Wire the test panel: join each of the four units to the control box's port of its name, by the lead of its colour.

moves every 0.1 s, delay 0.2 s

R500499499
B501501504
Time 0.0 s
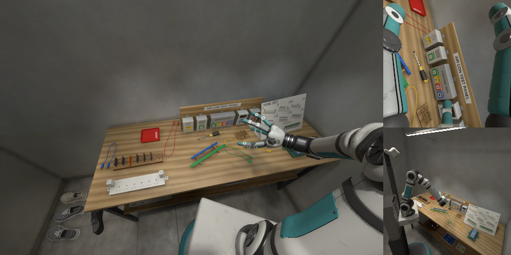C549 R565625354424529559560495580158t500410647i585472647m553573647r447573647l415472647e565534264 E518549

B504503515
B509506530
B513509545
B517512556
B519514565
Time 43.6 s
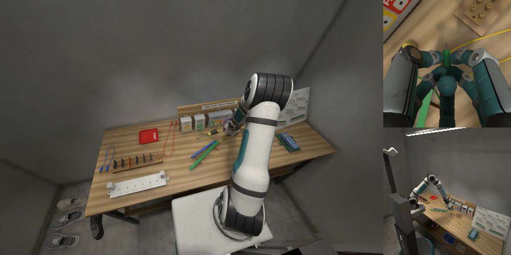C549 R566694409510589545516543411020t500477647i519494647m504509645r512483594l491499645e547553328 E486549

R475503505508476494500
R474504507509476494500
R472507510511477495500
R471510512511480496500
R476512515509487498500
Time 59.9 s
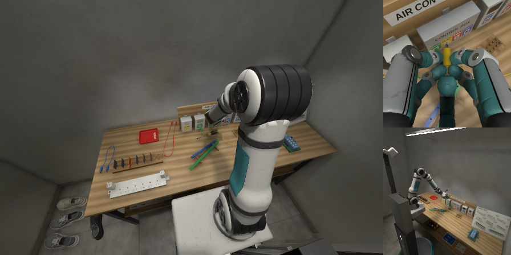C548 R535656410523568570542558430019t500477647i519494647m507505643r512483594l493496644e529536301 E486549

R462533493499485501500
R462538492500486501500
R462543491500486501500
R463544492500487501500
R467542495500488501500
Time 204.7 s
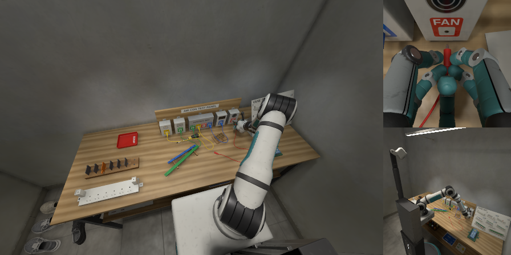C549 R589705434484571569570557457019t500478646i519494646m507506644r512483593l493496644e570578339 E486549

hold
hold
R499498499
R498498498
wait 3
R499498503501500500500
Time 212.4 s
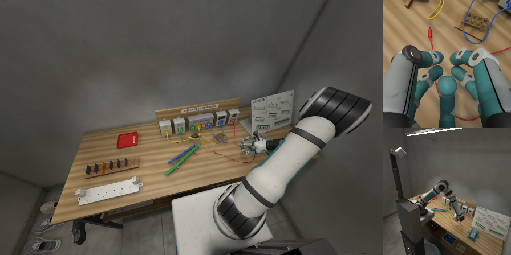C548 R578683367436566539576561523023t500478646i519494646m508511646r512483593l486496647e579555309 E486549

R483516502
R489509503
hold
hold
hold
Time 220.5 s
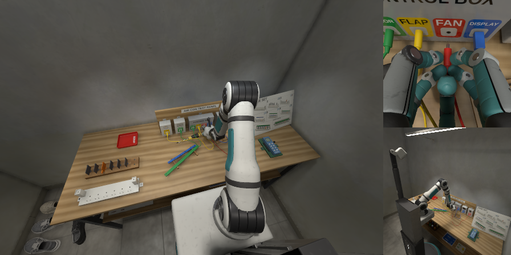C549 R526705420483571569571557459019t500478646i519494646m507506643r512483593l493496643e535565341 E486549

R501499499
hold
hold
R499498502501500501500
R498498505502501501500
R498498505502501501500
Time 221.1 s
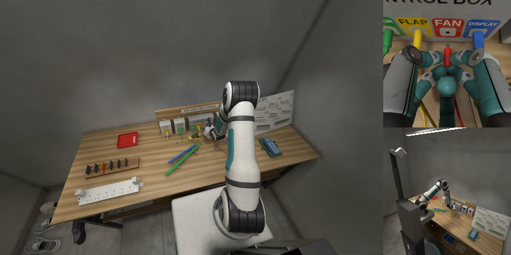C549 R526705420483571569571557459019t500478646i519494646m507506643r512483593l493496643e535565341 E486549

R499498504
R499498504
R499499503
R499499503
R500499503
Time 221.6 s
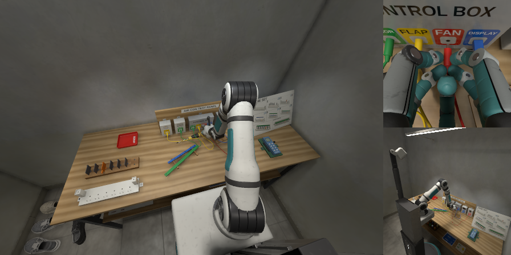C549 R525704423483569570570559460019t500478646i519494646m507506643r512483593l493496643e535566341 E486549

R500499503
R500500502
R499500502
R499499503
R499498504
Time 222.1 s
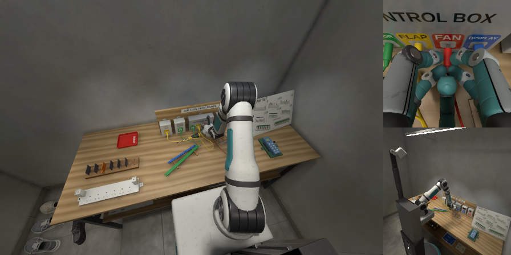C549 R524704425482569570570559460019t500478646i519494646m506506643r512483593l493496643e534567342 E486549

R499498504
hold
hold
hold
R500498505
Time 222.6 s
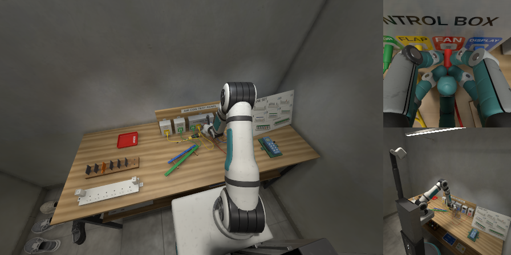C549 R524704426483569570570558460019t500478646i519494646m506507643r512483593l493497643e534567342 E486549

R500498507
R499498508
R499497508
R498497509l513503492
R498496510m494488492
R498497509
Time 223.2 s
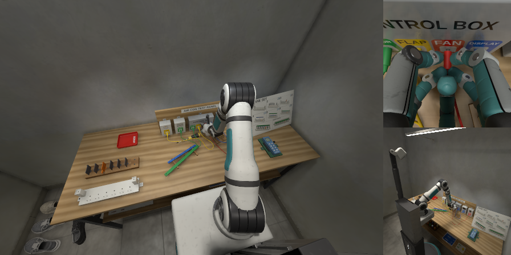C548 R524705427483570570570558459020t500478646i519494646m504509644r512483593l491500643e534568343 E486549

R498496511l511502493
R498496511502500501500m495490494
R498497510
hold
hold
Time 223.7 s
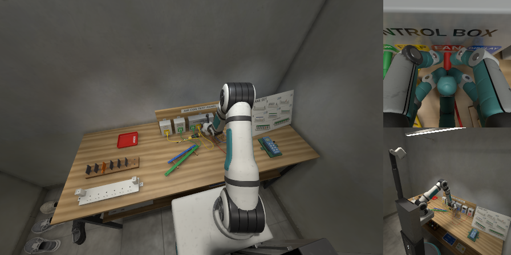C548 R523704429483570569570558459021t500478646i519494646m503511644r512483593l490501644e534568344 E486549

R499499504
R501500498
R501500495
R502500493m494491494l511503493
R502499494m493493494l509505494
Rl506505495
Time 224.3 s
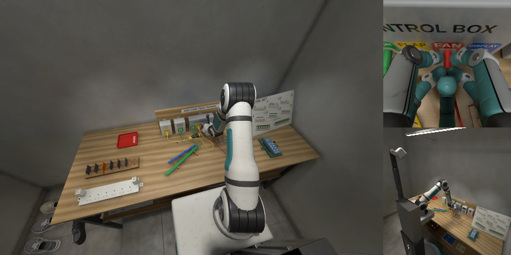C549 R524704427482569570570559460020t500478646i519494646m505508644r512483593l492498643e534568342 E486549

R501499497m493496496
Rm494496496l506504495
Rm504506500l492497501
Rl493498500
hold
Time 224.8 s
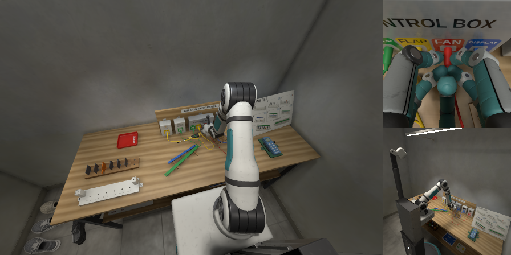C549 R524704426482568571570559460018t500478646i519494646m505505643r512483593l494497642e534567342 E486549

Rm503506503l493498503
Rm501502503l498500503
Rm499500502l501501502
Rm499499501l502501501
Rm499499501l501501502
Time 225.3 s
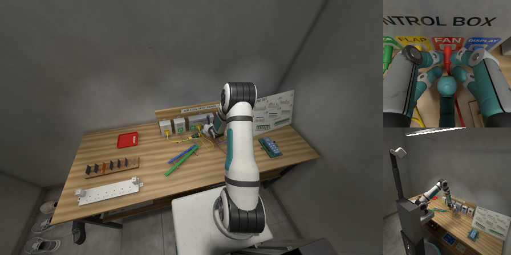C549 R524704426482569571570559460024t500478646i519494646m510513645r512483593l485495644e534567342 E486549

hold
hold
hold
R501488495
R503477489
R505469482500503499500
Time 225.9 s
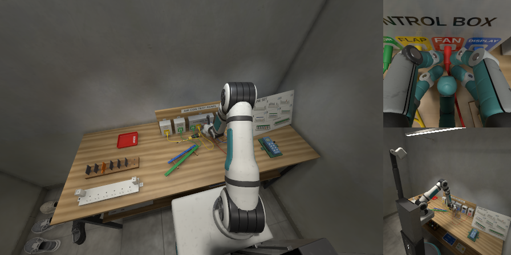C549 R524704425482569570570559460023t500478646i519494646m509511646r512483593l487496647e534567342 E486549

R506467477500506497500
R508469478500509495500
R512475482500511494500
R519481490500512494500
R525486496500513494500
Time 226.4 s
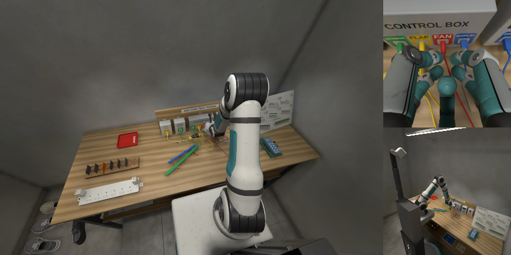C549 R528688416493569572569556453023t500478646i519494646m509511646r512483593l487496647e533553330 E486549

R526490501501513494500
R525493504501513493500
R525495505500513493500
R525496506500514493500
R526497507501515493500
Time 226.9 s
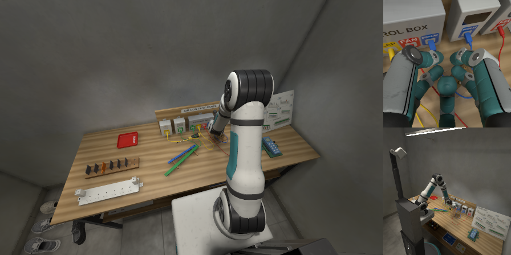C549 R541682416518568571562549438023t500478646i519494646m509511646r512483593l487496647e531549325 E486549

R527497508501516492500
R529498509500518491500
R531498511500519490500
R535499512501521489500
R539499514501524488500
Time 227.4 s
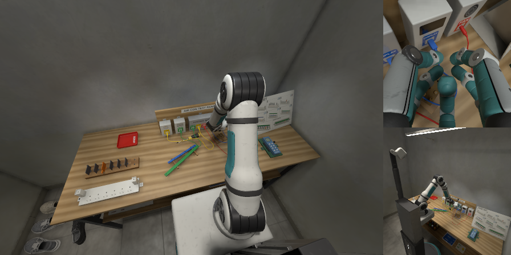C549 R556681420547563562547541422023t500478646i519494646m509511646r512483593l487496647e530552329 E486549

R542499516501525488500
R544499517501525488500
R545499516501523488500
R545499516501521489500
R542498514501517491500
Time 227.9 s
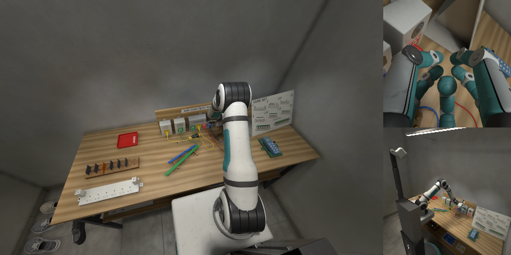C549 R579680427580549534518534408023t500478646i519494646m509511646r512483593l487496647e530567342 E486549

R536498512501513493500
R530498510501508495500
R523499508501504497500
R513498504501502499500
hold
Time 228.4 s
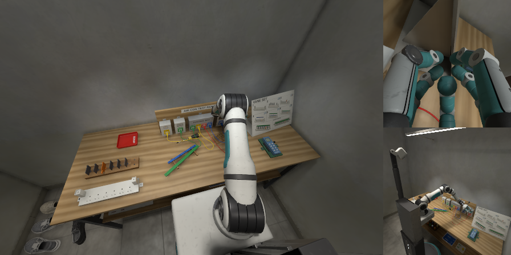C549 R599680433592538512499534406023t500478646i519494646m509511646r512483593l487496647e536585352 E486549

R500499499
hold
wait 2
Rt500494500i503499500m502503500l497499500
hold
Rt500493500i503499500l497499500
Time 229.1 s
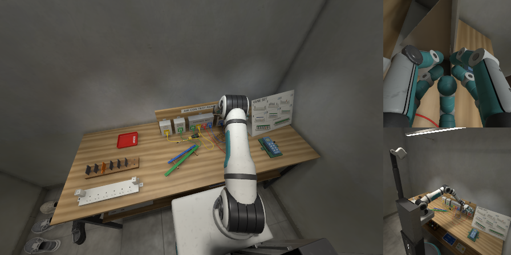C549 R601680434592537511498534406023t500477646i519494646m509511646r512483593l487496647e538587352 E486549

Ri503499500m502503500l497499500
Ri503499500m502503500l497499500
Ri504498500m502503500l497499500
Ri504498500m502503500l497499500
Rm502504500l497499500
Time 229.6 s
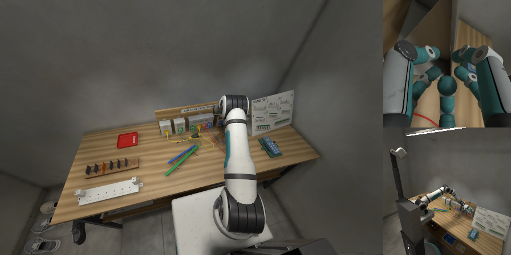C549 R601680434592537511498534406032t500470647i524493646m512516646r512483593l482494647e538587352 E486549

Rl497499500
Rl496499500
Rl497499500
hold
R502499499
R509499501
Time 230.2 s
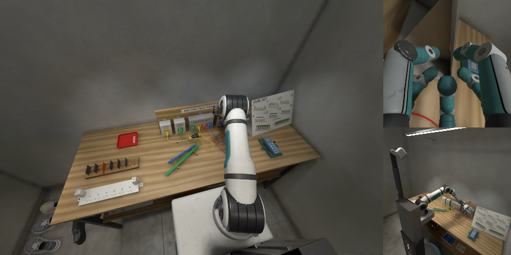C549 R601680434592537511498534406035t500469647i527491646m514520646r512483593l477493646e538587352 E486549

R517500503
R522501504
R523501504
R522501503
R521501503i502500501
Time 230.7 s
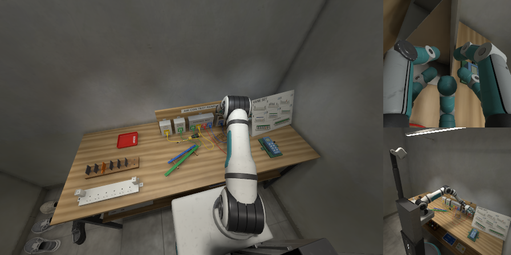C549 R607680436592537511498534406035t500469647i527491646m514520646r512483593l477493647e541589353 E486549

R517500503
R513499502
R507499500
R502499499
hold
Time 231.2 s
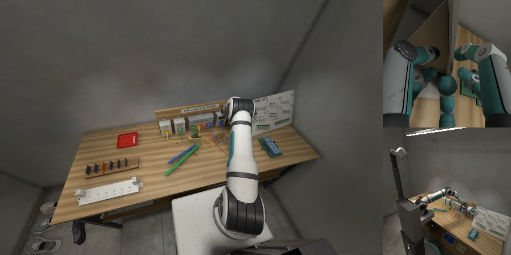C549 R617681438592537511498534406035t500469647i527491646m514520646r512483593l477493647e546592353 E486549

hold
hold
hold
R499498499
hold
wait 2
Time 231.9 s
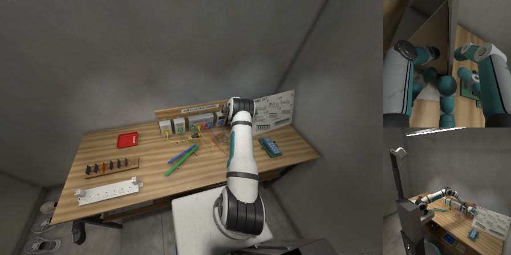C549 R617681438592537511498534406035t500469647i527491646m514520646r512483593l477493647e546592353 E486549

Rm498497500l503501500
hold
Rl503501500
Rm498497500l503501500
Rm498497500l503501500
Rm498497500l504501500
Rm498497500l504501499
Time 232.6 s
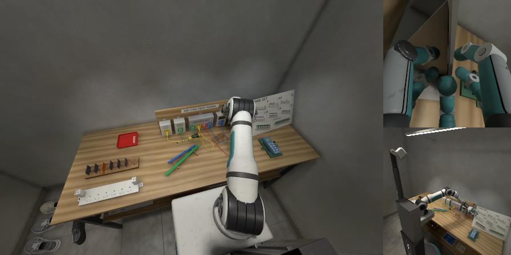C549 R617681438592537511498534406032t500469647i527491646m512517646r512483593l480494647e546592353 E486549

Rm498496499l505501499
Rm497496499l505502498
Rm497496498l505502498
Rm497496498l505502498
Rm497495498l505501498
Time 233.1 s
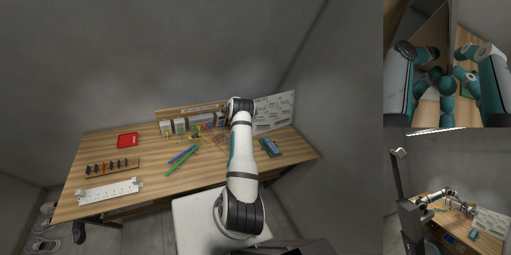C549 R617681438592537511498534406028t500470646i527491646m508512646r512483593l486496645e546592353 E486549

Rm499498500l503501500
Rm497496498l505501498
Rm496496497l505502498
Rl506502497
Rl506502496
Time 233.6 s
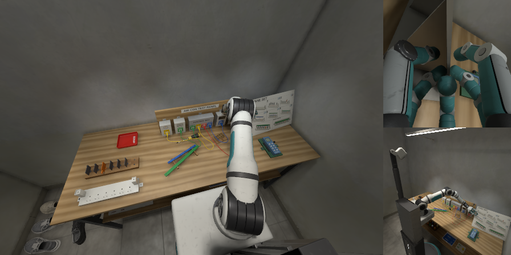C549 R617681438592537511498534406026t500470646i527491646m506508645r512483593l493497643e546592353 E486549

hold
hold
Rl505502497
hold
Rm497496498
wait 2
R493499495
R486499492
R481499490
R478499488
R476498487
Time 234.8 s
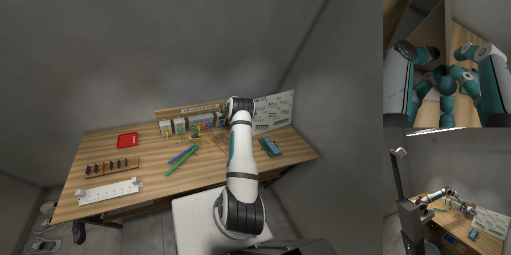C549 R614681436592537511498534406025t500470646i527491646m506507645r512483593l494497643e545591353 E486549

R477498487
R477498488
R477499488
R478499488
R481498489
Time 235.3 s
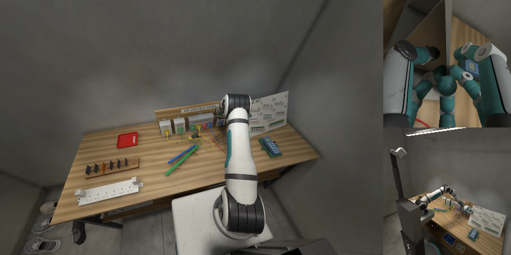C549 R602681431592537512498534406025t500470646i527491646m506507645r512483593l494497643e539585352 E486549

R485499491
R489499493
R494499496
hold
R500499499
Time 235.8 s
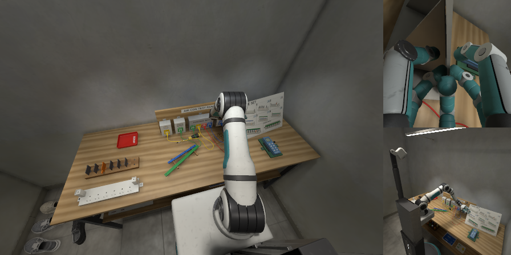C549 R593681426592537512498534406025t500470646i527491646m506507645r512483593l494497643e534582350 E486549

hold
Rt500504500i497501500m502503500l497499500
hold
Ri496501500l497499500
Rm502503500l497499500
Rm502503500l497499500
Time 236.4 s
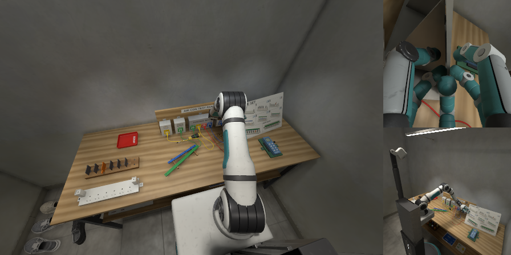C549 R592681426592537511498534406024t500472646i526492646m507509644r512483593l492497643e533582350 E486549

Rm502504501l495499502
Rm502504502l493498503
hold
Rl496499502
hold
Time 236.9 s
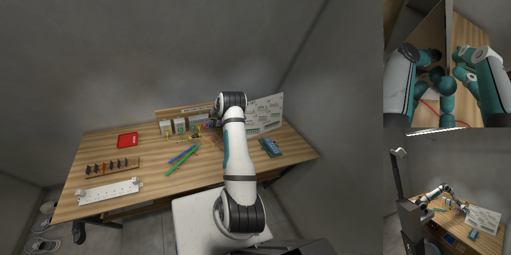C549 R592681426592537511498534406027t500473646i523493646m510513645r512483593l487495644e534582350 E486549

hold
R489497496
R476494492
R466491486
R464489481
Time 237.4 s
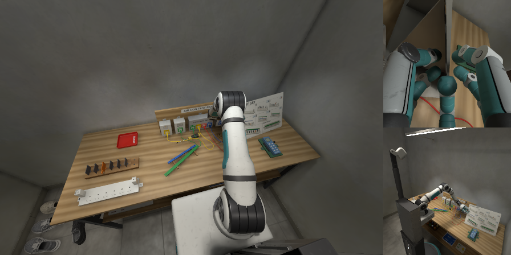C549 R589680425592537511498534406028t500473646i523493646m511514646r512483593l483494646e532581350 E486549

R471487474
R481486472
R492491481
hold
hold
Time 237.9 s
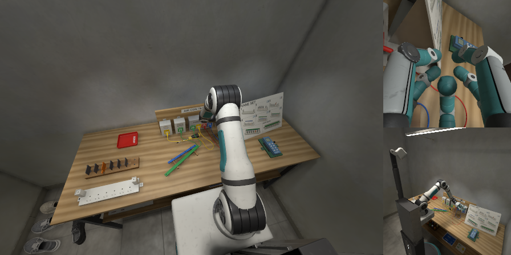C549 R574674414592537512498535406028t500473646i523493646m511514646r512483593l483494646e524571345 E486549

R501499500
hold
hold
hold
R502499499
hold
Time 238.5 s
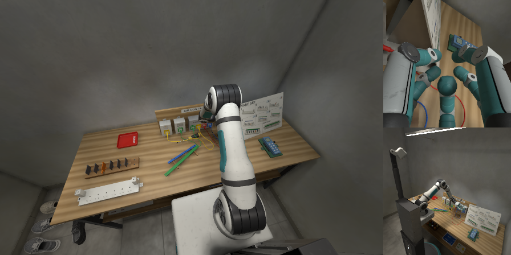C549 R574674413592537511498534406028t500473646i523493646m511514646r512483593l483494646e524570344 E486549

hold
hold
R499492487501498506500t500499500i503499500m505508500r480527546l491497500
R498485474502496512500t500496500i506498500m507510500r474536550l488496500
R498480466502495518500t500492500i509497500m509512500r469543543l486496500
R498482466502495521500t500490500i511496500m508511501r477532518l487496501
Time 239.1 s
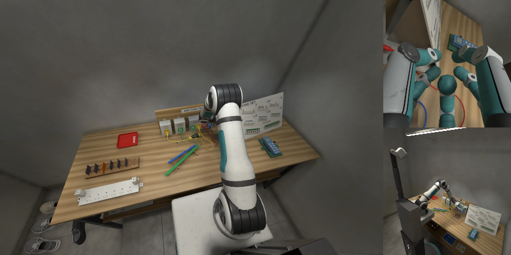C549 R574673411591540513498535406027t500473646i524492646m511516646r511485603l482494646e524567341 E486549

R498483468503494523500t500489500i511496500m508510500r485521506l488496500
R499484470503494523500t500489500i511496500m507510500r490514502l488496500
R499483470503494523500t500489500i511496500m507510500r492511500l488496500
R499483470503494522500t500489500i511496500m507510500r493510500l488496500
R499484471502495520500t500489500i512497500m507510500r493510500l489496500
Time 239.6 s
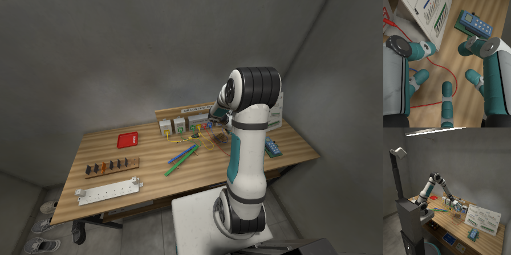C549 R572665395568569525494538408064t500459647i538488646m523532646r477532646l462488646e531542315 E486549

R499486473502496516500t500489500i512497500m507510500r493510500l489496500
R499488479502497512500t500489500i512497500m507510500r493510500l489496500
R499491484501498508500t500489500i511496500m507509500r493509500l489497500
R500495491500499504500
hold
